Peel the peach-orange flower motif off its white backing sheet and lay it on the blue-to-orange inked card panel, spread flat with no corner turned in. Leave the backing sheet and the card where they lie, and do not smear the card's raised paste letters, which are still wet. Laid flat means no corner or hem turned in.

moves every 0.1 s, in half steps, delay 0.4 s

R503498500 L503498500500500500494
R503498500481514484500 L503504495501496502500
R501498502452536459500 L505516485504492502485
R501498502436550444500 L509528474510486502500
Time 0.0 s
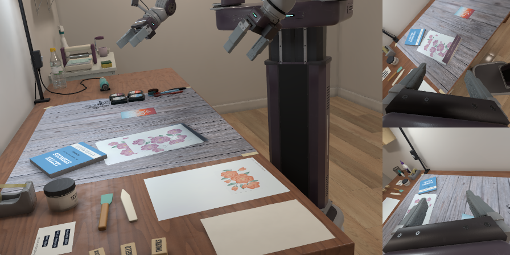C519 R433540612435550443439509578094e494447640 L526546530436573523567537565094e583443543

R502498499430554439500 L513540460514478504487
R503498497430554439500 L515548453514474504500
R502498499430554439500 L517550452514472504488
R501500502431554441500 L517550452515472505500
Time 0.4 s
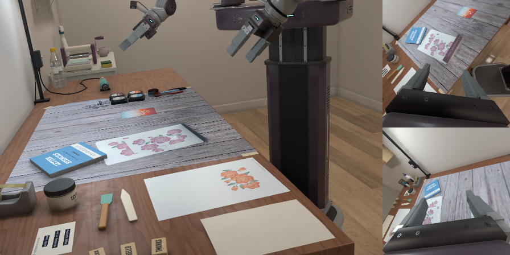C519 R433540613435550443465546581094e491446641 L527549527434572522562535570078e583446539

R501500502431554441500 L517550452515472505488
R503498500431552441500 L517550452514472504500
R503498500429552442500 L515550450514472504488
R501498502428554440500 L515550450514472504500
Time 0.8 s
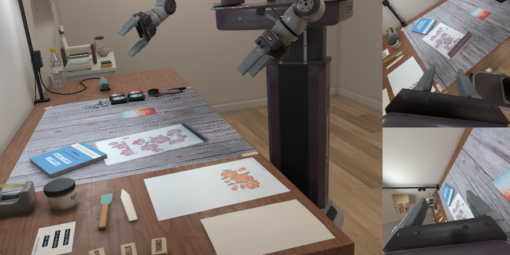C519 R433540612435550443526585546094e486444642 L530560517428567517546528584053e584458529

R501498502430554439500 L518550450515472503488
R503498500430552439500 L518550450515472503500
R503498500431552441500 L517550449514472504491
R491500502450546453500 L517550452514472504500
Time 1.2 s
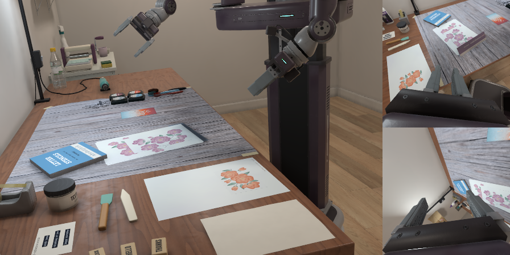C519 R433540612435550443572564473094e482444643 L533573504423563509525517595017e587470521

R474504506479532476500 L516548455514472504495
R461508507497526487500 L513540460511478504500
R454512508504530486500 L511528470507484502500
R453516506504534483500 L509516482503488500500
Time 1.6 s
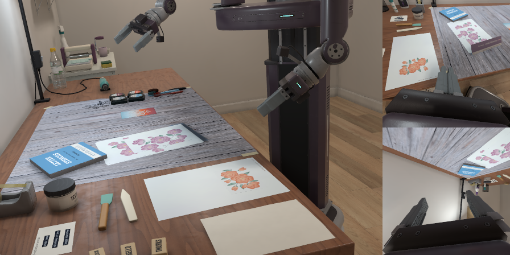C519 R432541612434551445571516431094e479443643 L536583495420560502507507600005e590484516

R460520502503534482500
R470522499503532482500
R478524493500532482500 L501498502500500500500
R486526486499532480500
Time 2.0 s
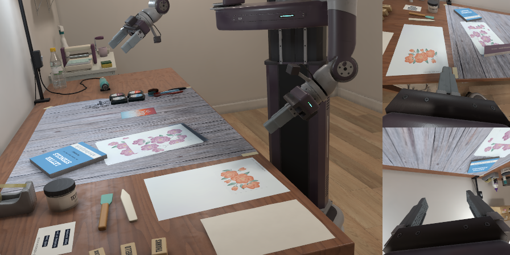C519 R422544613430559460555508417094e477442636 L538590488419559495494500600000e592491513

R494530481497532479500
R504532473496530477500
R510532468495528475500
R517534462492528475500
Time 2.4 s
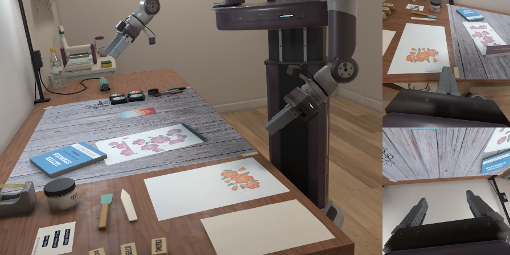C519 R416550612432569476534501406094e475443627 L538590488419559495494500600000e592491513

R525534458492526475500
R528534453491526477500
R534536447489524475500
R542536441488524473500
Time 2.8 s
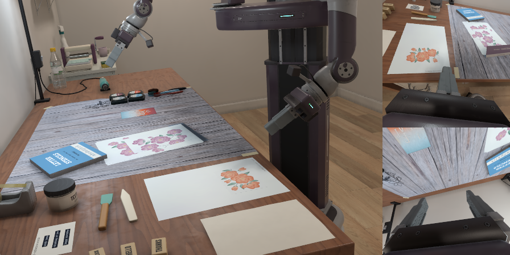C519 R418558605441580487511493401094e473446617 L538590488419559495494500600000e592491513

R546534437488524473500
R549534432486522475500
R553534426484522475500
R556530424484522475500
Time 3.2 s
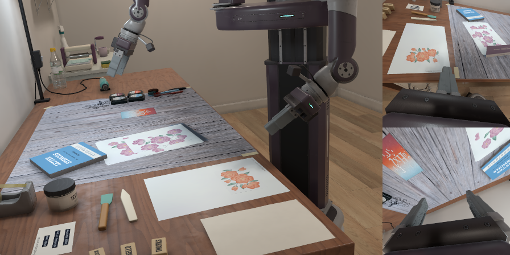C519 R425566593456589491489485402094e472449607 L538590488419559495494500600000e592491513

R560530420485520473500
R565528416482520473500
R567526412479520473500
R568522410479518473500
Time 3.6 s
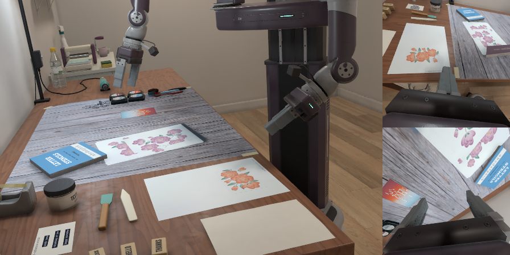C519 R436574577472595488468479407094e473454597 L538590488419559495494500600000e592491513

R568520410481518474500
R567518412479518476500
R568516410478518474500
R568512410478516474500
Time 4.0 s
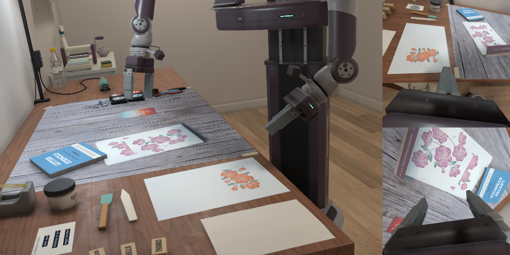C519 R451580558489597479450476417094e481462590 L538590488419559495494500600000e592491513

R571512411478516474500
R570510412478516477500
R570508412476518475500
R570506412476518475500
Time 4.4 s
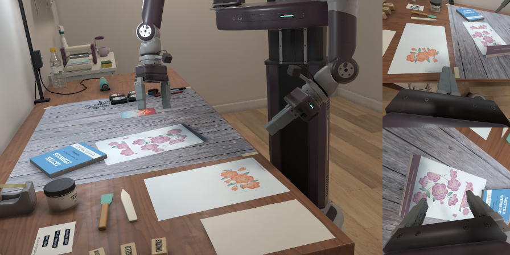C519 R466585538503594466434476428094e487470584 L538590488419559495494500600000e592491513

R571502413475518477500
R569500415475518477500
R566498417475518477500
R566498420474518475500
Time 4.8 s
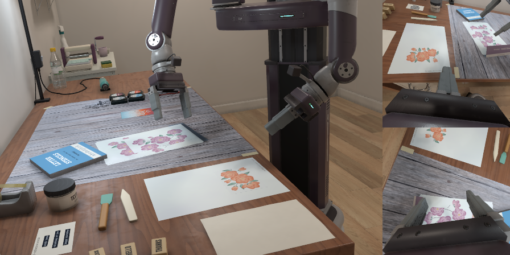C519 R481587518514586451421480442094e494479578 L538590488419559495494500600000e592491513

R564498424472518476500
R559496431475518480500
R556494436475518480500
R547496450479516481500
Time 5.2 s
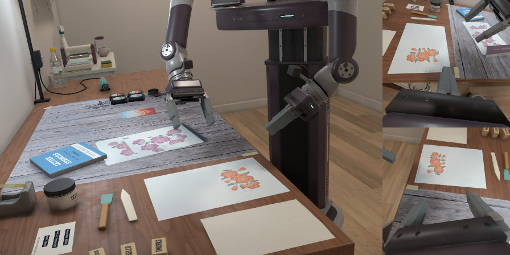C519 R497587499521573434411487457094e502490575 L538590488419559495494500600000e592491513

R532496467484512487500
R517496483490506495500
R505498496496502498500
hold
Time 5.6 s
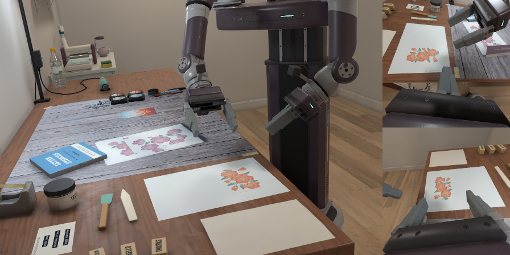C519 R509587484522557421405495470094e510501573 L538590488419559495494500600000e592491513

hold
R500498503
hold
hold
